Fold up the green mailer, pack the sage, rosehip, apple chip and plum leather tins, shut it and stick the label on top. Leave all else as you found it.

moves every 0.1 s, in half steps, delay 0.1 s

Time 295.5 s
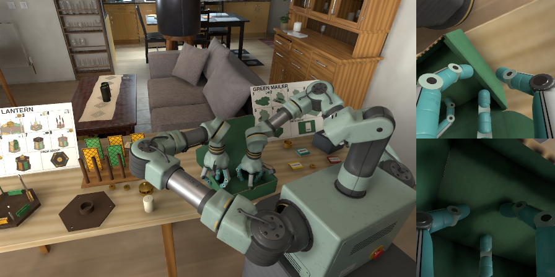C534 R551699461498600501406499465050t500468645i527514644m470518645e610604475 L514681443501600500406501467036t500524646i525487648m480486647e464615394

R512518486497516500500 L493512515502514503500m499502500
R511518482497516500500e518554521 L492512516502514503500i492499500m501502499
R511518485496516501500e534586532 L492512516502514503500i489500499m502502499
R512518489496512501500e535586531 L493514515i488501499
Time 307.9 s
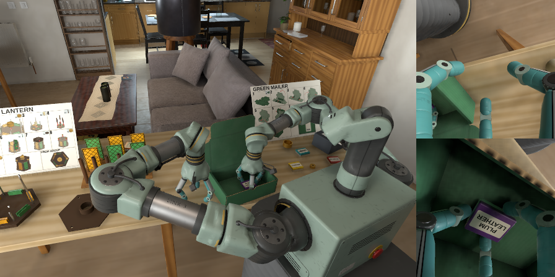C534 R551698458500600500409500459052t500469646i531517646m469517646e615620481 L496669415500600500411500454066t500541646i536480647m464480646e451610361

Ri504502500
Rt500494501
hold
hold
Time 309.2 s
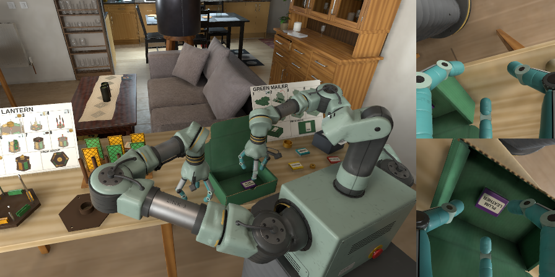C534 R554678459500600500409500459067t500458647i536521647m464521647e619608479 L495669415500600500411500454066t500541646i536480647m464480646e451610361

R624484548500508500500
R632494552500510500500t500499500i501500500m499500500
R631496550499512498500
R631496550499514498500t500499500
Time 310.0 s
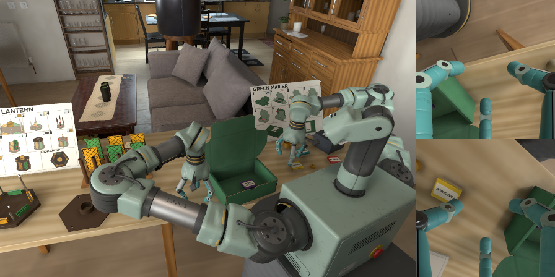C534 R596674476500600500404500472071t500457647i538522647m462522647e663606476 L496669415500600500411500454066t500541646i536480647m464480646e451610361

R631496550500516500500t500499500
R628494550500516500500t500499500i501501500m499501500
R628494550502514499500t500499500
R628496550500514497500t500499500i502501500m499501500
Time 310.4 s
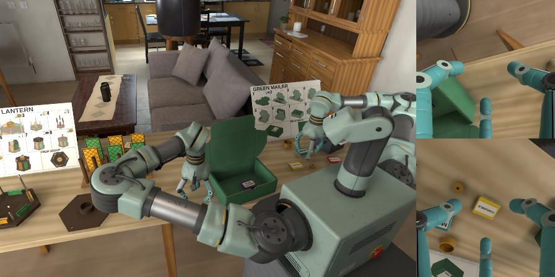C534 R619674485499600500402499481073t500456647i538522647m462522647e685610466 L496669415500600500411500455066t500541646i536480647m464480646e451610361

R629496551500512497500t500499500
R629496551500510497500t500498500m498501500
R627494551502508499500t500499500
R621494547502506499500m499500500
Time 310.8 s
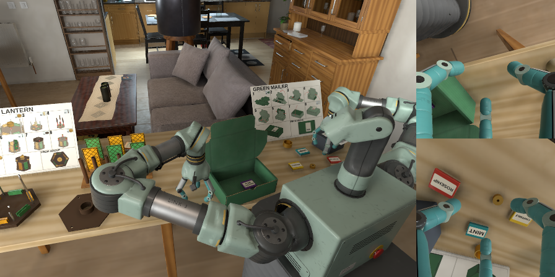C534 R644673495499600500401499488076t500454647i540523647m460523647e702617454 L496669415500600500411500455066t500541646i536480647m464480646e451610361

R600494538502506499500
R573496528
R539496513
R516496505
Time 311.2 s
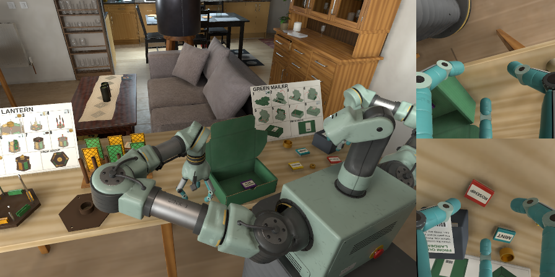C534 R658673500499600500400499490076t500454647i540523647m460523647e707621449 L496669415500600500411500454066t500541646i536480647m464480646e451610361

hold
hold
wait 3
R498496497
hold
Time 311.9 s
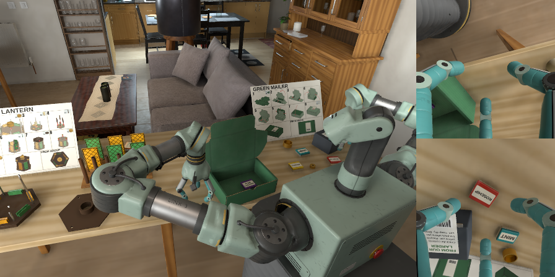C534 R659673501500600500400500490076t500454647i540523647m460523647e707621449 L496669415500600500411500455066t500541646i536480647m464480646e451610361

hold
R498496497
hold
hold
R502538499500502500500
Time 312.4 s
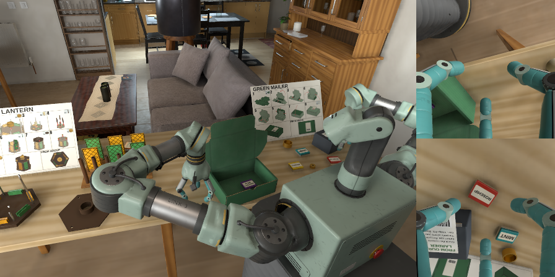C534 R658673500500600500400500490076t500454647i540523647m460523647e706621449 L496669415500600500411500454066t500541646i536480647m464480646e451610361

R504580502t500501500i498499500m501499500
R504614502500504500500i499500500m501500500
R502616503i499499500
R501598502500502500500m501500500
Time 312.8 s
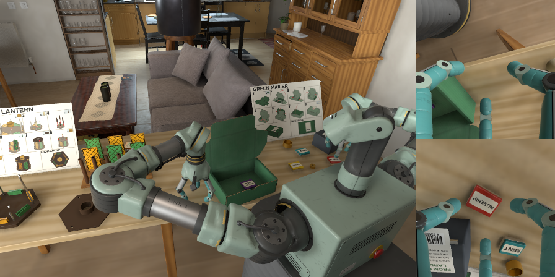C534 R659686501500600500400500492075t500455647i539523647m460523647e707624449 L496669415500600500411500454066t500541646i536480647m464480646e451610361

R502572499
R500540497
hold
hold
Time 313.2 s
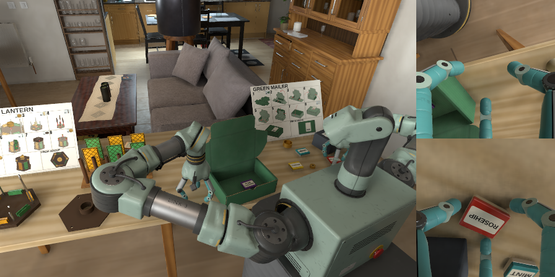C534 R659699501500600500400500493074t500455647i539522647m461523647e706627450 L496669415500600500411500454066t500541646i536480647m464480646e451610361

hold
Rt500504500i496498500m504498500
R499496498t500512500i489494500m510494500
Rt500512500i489494500m510494500
Rt500512500i490494500m511494500
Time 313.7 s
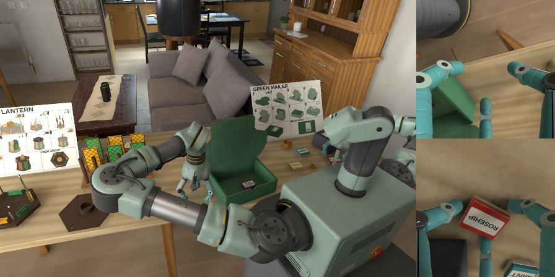C534 R659699501500600500400500493065t500459647i535520647m465521647e706627450 L496669415500600500411500454066t500541646i536480647m464480646e451610361

Rt500504499i495497499m505497499
Rt500505498i492495497m508495497
Rt500508497i488494495m512493495
hold
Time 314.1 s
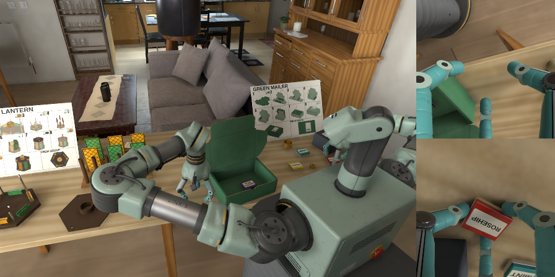C534 R659699501500600500400500493050t500467647i529516647m471517647e706627450 L496669415500600500411500454066t500541646i536480647m464480646e451610361

Rm511495496
hold
hold
R500480497
R500458497
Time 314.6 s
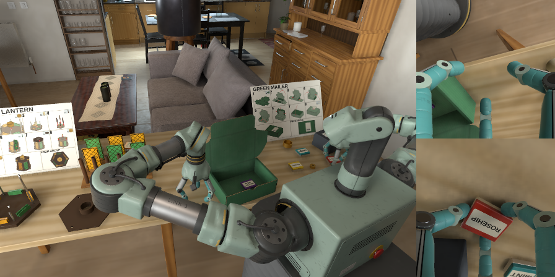C534 R659699501500600500400500493049t500468646i528515646m471516646e706627450 L496669415500600500411500454066t500541646i536480647m464480646e451610361

R499420498
R494392495
R472382486
R447394475500498500500
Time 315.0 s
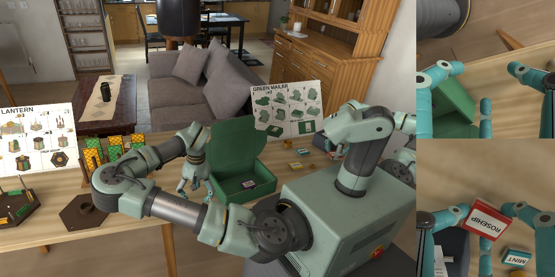C534 R659688501500600500400500492049t500468646i528516646m471516646e707626449 L496669415500600500411500454066t500541646i536480647m464480646e451610361

R414430461500494500500
R395462451e455460540
R380486444499492498500
R377494444500492500500
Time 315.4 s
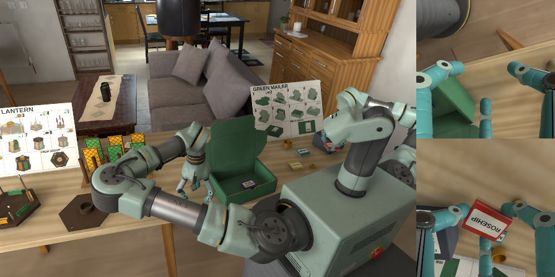C534 R644674495500600501401500490049t500468646i528516646m471516646e700618455 L496669415500600500411500454066t500541646i536480647m464480646e451610361

R376496442498490501500
R377496441500488503500
R377496441498486501500
R376496442498486501500
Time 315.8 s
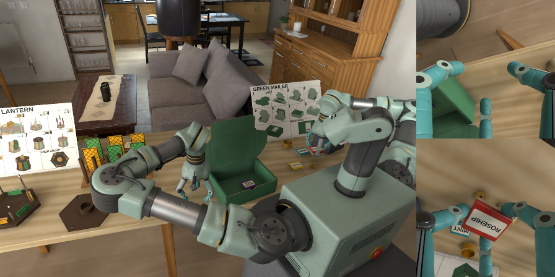C534 R625674487501600500401501485049t500468646i528516646m471516646e691614463 L496669415500600500411500454066t500541646i536480647m464480646e451610361

R377496444500484500500
R377496444501484502500e385476552
R377496444501484502500i489496497m511496497
R377496441500484503500
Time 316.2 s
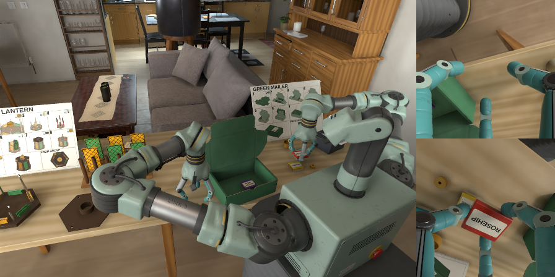C534 R604674478501600501403501476049t500468646i528516646m471516646e674610473 L496669415500600500411500454066t500541646i536480647m464480646e451610361

R379496443498484501500
R379496443498486501500
R377496444498486501500
R377496444500488503500
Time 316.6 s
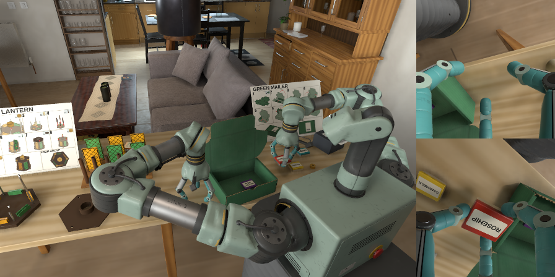C534 R583674468501600500406501467049t500468646i528516646m471517646e651608479 L496669415500600500411500454066t500541646i536480647m464480646e451610361

R380496444501488502500
R387496447501490502500e372494492
R408496456500492500500e397494488
R434496467500494503500e426496487
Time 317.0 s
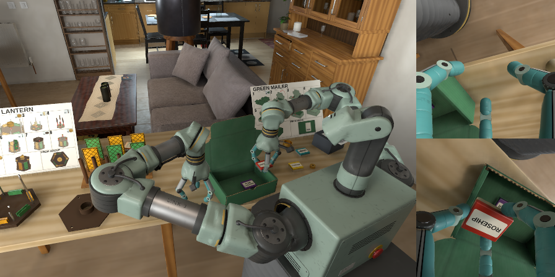C534 R562673459501600500408501461049t500468646i528516646m471517646e628607480 L496669415500600500411500454066t500541646i536480647m464480646e451610361

R464496482
hold
hold
hold
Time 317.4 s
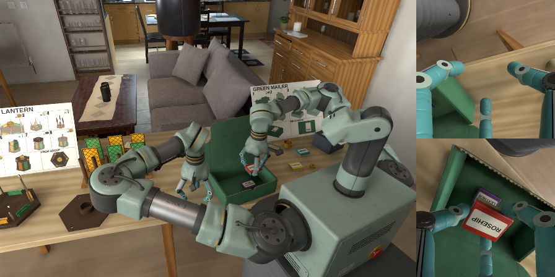C534 R552673455500600500409500458049t500468646i528516646m471517646e618606478 L496669415500600500411500455066t500541646i536480647m464480646e451610361

hold
hold
hold
R506498501
hold
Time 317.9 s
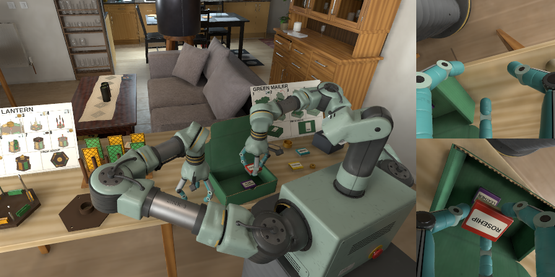C534 R552673455500600500409500458049t500468646i528516646m471517646e618606478 L496669415500600500411500454066t500541646i536480647m464480646e451610361

R506500501
hold
hold
Ri488496496m512496497
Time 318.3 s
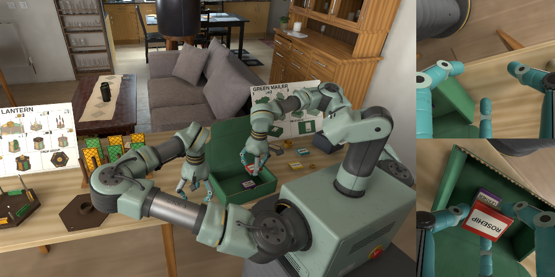C534 R553673455500600500409500458049t500468646i528516646m471517646e619606478 L496669415500600500411500454066t500541646i536480647m464480646e451610361

hold
R500514503
R494546509
R492576513
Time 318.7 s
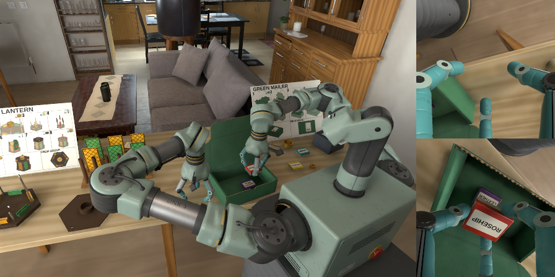C534 R553675456500600500409500458049t500469646i528517646m471517647e619607479 L496669415500600500411500454066t500541646i536480647m464480646e451610361

R493590510
R498582507
R500564503
R503542500
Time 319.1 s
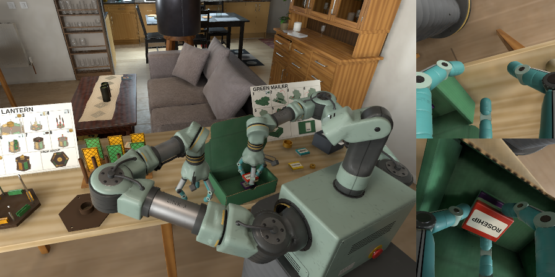C534 R551689458500600500409500458049t500469646i528517646m471517647e617616480 L495669415500600500411500454066t500541646i536480647m464480646e451610361

hold
R503506498t500503499i494498498m506498498
Rt500501500i499500500m501500500
Rt500498500i501501500m499501500
Rt500497500i502501500m498501500
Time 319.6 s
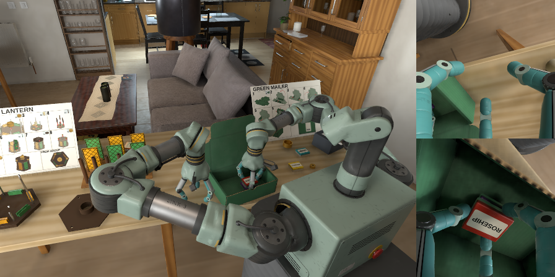C534 R551693458500600500409500458051t500468646i529517646m470518647e616620481 L496669415500600500411500455066t500541646i536480647m464480646e451610361

Rt500496500i503502500m497502500
Rt500493500i506503500m494503500
Rt500494500m496502500
hold
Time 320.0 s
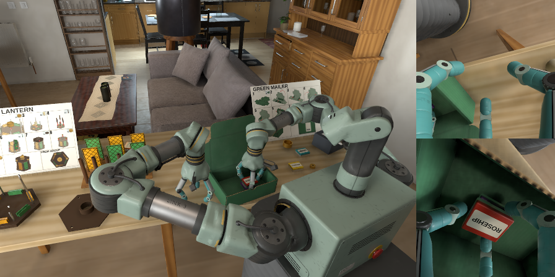C534 R551693458500600500409500458062t500462646i533520647m466520647e616620481 L496669415500600500411500454066t500541646i536480647m464480646e451610361

Rt500498500
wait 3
R502462499 L478486477501472502500t500502500i502499500m498499500
R505424496500496500500t500499500i501501500m499500500 L453476453501442502500t500504500i504497500m496498500
R519388481500478500500 L432468431502418503500
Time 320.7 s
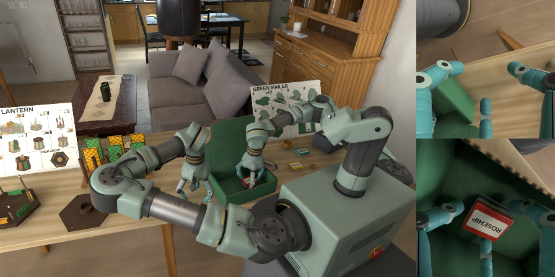C534 R551691458500600500409500458066t500459646i536521646m465521647e617617480 L494669414500600501415500448068t500542646i536479647m464479646e450610356

R537380463500458500500t500498500i502501500m498501500 L427466424502412503500t500504500i503498500m497498500
R568390450500444500500 L428466426502412503500t500503500i503498500m497498500
R591406445500438500500t500498500i502501500m498501500 L429464430502412503500t500504500i503498500m497498500
R609418445499438498500 L429466430504412505500i503498500m497498500
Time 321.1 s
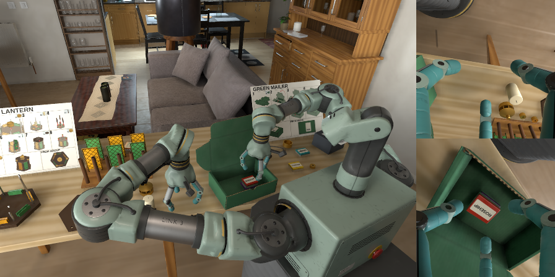C534 R556674453500600500419500442069t500458646i537521646m463521647e621606479 L482664403498600502446501416076t500546646i540477647m460477646e449613341

R615424443499438498500t500498500m498501500 L429466430504412505500t500504500i503498500m497498500
R616426442499438498500 L428466429502412503500i503498500m497498500
R610430444499440498500 L428466429502412503500t500504500i503498500m497498500
R578450460500458497500 L428466429501412504500t500503500i503498500m497498500
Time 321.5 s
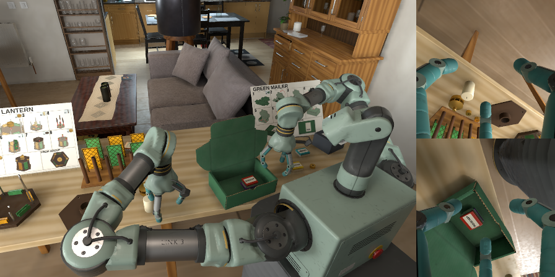C534 R574660443499600500445500416072t500456646i538522646m462522647e636597477 L469658391496600502495502400084t500551646i543475647m457475646e450618326

R542472479 L433468432501416504500
R514492495499494498500 L454476454500440503500m498499500
R503498500 L476488478i501500500
hold
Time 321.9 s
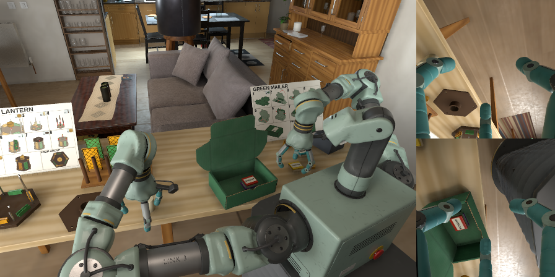C534 R584654438500600501462501408073t500455646i538522646m461522647e644592474 L458653380494600501543504410090t500553646i546473647m454473646e452623316

hold
hold
L503496498
hold
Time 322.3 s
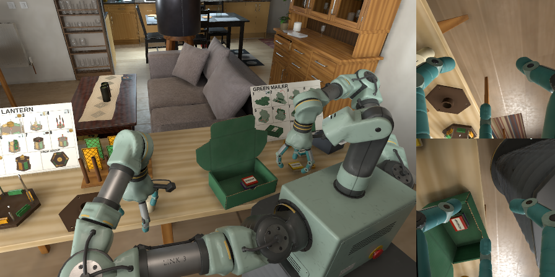C534 R584654439500600500462500408073t500455646i538522646m461522647e644593475 L457653379493600500546503411091t500553646i546473647m454473646e452623316

hold
R500498497
hold
hold
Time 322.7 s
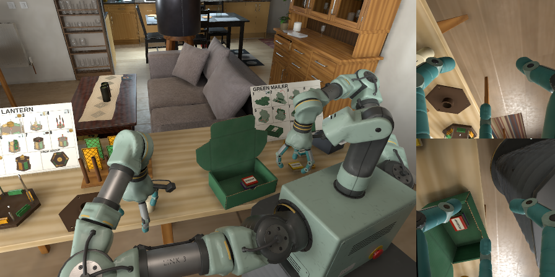C534 R584654438500600500462500408073t500455646i538522646m461522647e644593475 L457653379493600500546503411091t500553646i546473647m454473646e452623315

hold
hold
B499503496
B497509489
B495516481
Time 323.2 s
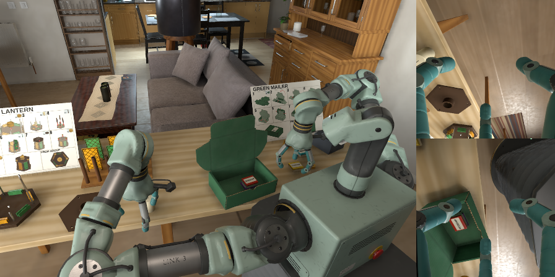C534 R584654438500600500461500408073t500455646i538522646m461522647e644593474 L456653380493600500545503411091t500553646i546473647m454473646e452623316

B493523473
B491530465
B489537458
B488542451
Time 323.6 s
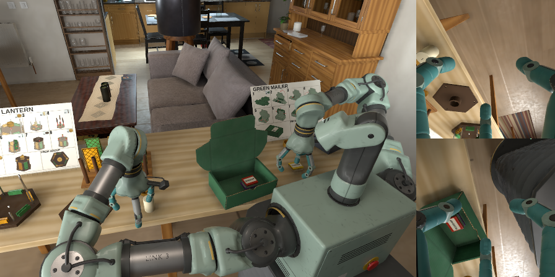C534 R583654431500600500454500411073t500455646i538522646m461522647e645593464 L451653384493600501538503408091t500553646i546473647m454473646e442623320

B487548444
B486553438
B484558432
B484561428
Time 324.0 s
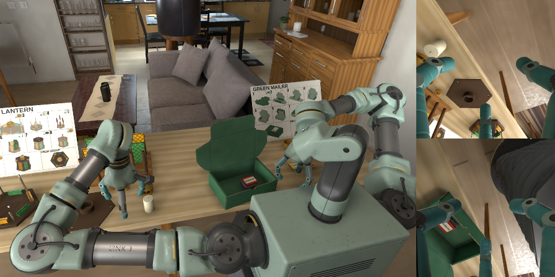C534 R579654418500600500440500420073t500455646i538522646m461522647e646593442 L441653393493600502522503403091t500553646i546473647m454473646e423623330

B483565424
B483569420
B482571417
B482573415
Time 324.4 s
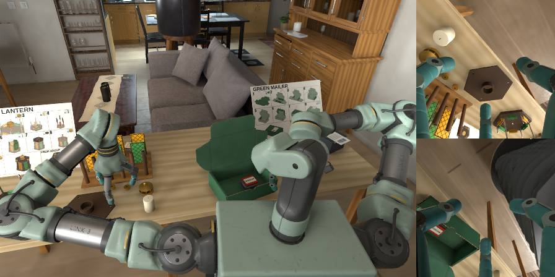C534 R570654402500600500424500435073t500455646i538522646m461522647e641593411 L430653407494600503501503400091t500553646i546473647m454473646e400623350

B482573415
B482574414
B482573415
B482572416
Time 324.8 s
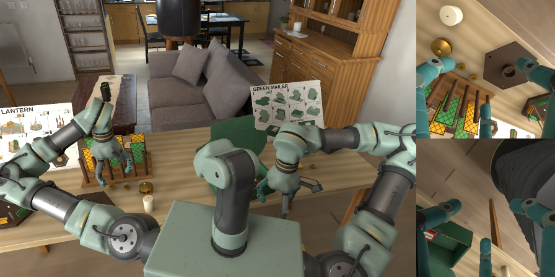C534 R557654387500600500411500455073t500455646i538522646m461522647e628593379 L422653426495600505477503403091t500553646i546473647m454473646e379623378

B482570419
B483567421
R503498498 B483564425
B484561429
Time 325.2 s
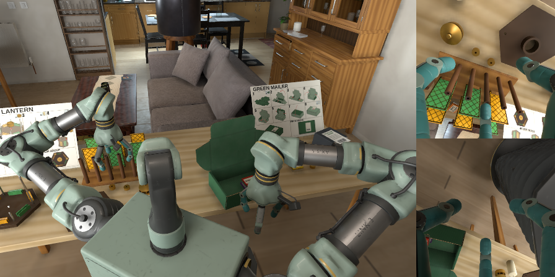C534 R541654376500600500403500477073t500455646i538522646m461522647e608593352 L418653445496600506455503411091t500553646i546473647m454473646e366622408

B485557434
B486551440
B487546446
B489540453
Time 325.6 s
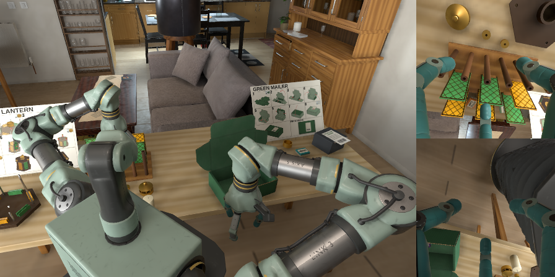C534 R527654371500600500400500495073t500455646i538522646m461522647e588593333 L419653461497600506440503420091t500553646i546473647m454473646e360622435

B490534460
B492527468
B494521475
B496514484
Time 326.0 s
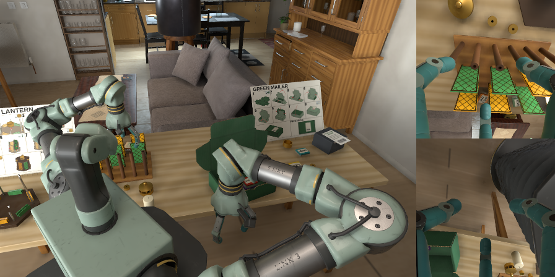C534 R519654368500600500400500506073t500455646i538522646m461522647e574593324 L421653469498600506431503427091t500553646i546473647m454473646e360622452

B497507492
hold
hold
hold
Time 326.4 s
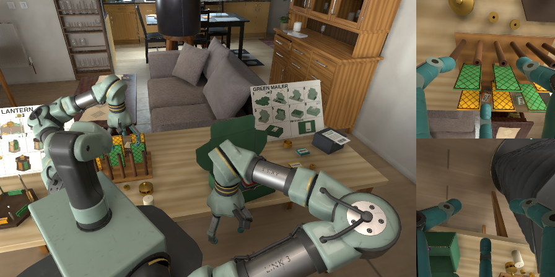C534 R517654368500600500400500508073t500455646i538522646m461522647e570593322 L421653471498600507430503429091t500553646i546473647m454473646e360622456

hold
hold
hold
hold
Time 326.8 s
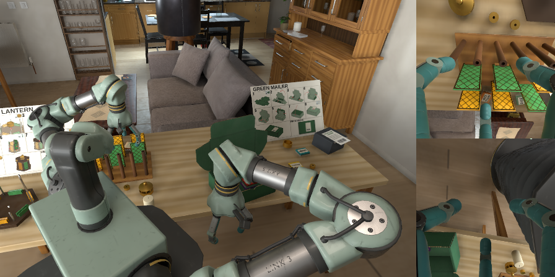C534 R517654368500600500400500508073t500455646i538522646m461522647e570593322 L421653471498600507430503429091t500553646i546473647m454473646e359623456

hold
L492498523498530501500t500499500i499500500m501501500
L482502550496560501500
R499498498 L476504572494584502500t500495500i494503500m506503500
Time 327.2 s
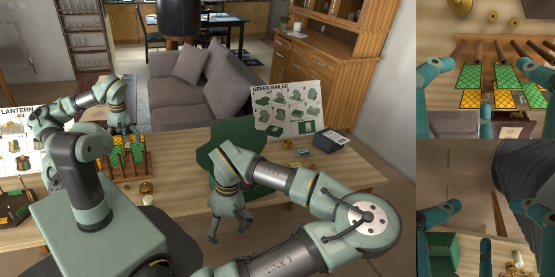C534 R517654368500600500400500508073t500455646i538522646m461522647e570593322 L421653473498600506424503435090t500553646i546473647m454473646e359623456

L474504576496592501500t500498500i498501500m502501500
L474502576496594501500t500494500i493505500m507504500
L476502575496594501500t500499500i499501500m501501500
L476502575497592502500i501500500m499500500
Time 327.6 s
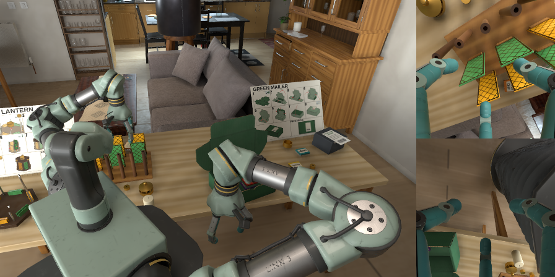C534 R517654368500600500400500508073t500455646i538522646m461522647e570593322 L416655488501600502401501489078t500548646i541477647m459476647e359623456

L477502577497592502500t500501500i502499500m498499500
L477502577498592501500
L477502577498594501500t500499500i499500500m501500500
L477502574500594500500e528472514
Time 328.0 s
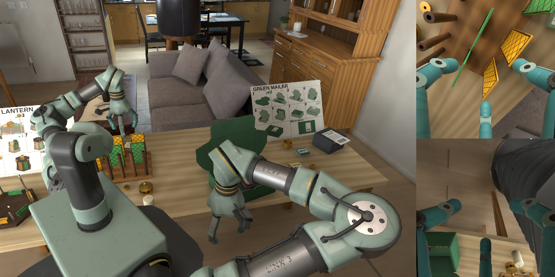C534 R517654368500600500400500508073t500455646i538522646m461522647e570593322 L413656500500600500407500536081t500549646i542476647m458476647e362622457

L477500574503594500500
L477500574503592500500m501501500
L477500574503592500500t500499500i499501500
L477502574501592502500t500495500i495503500m505503500
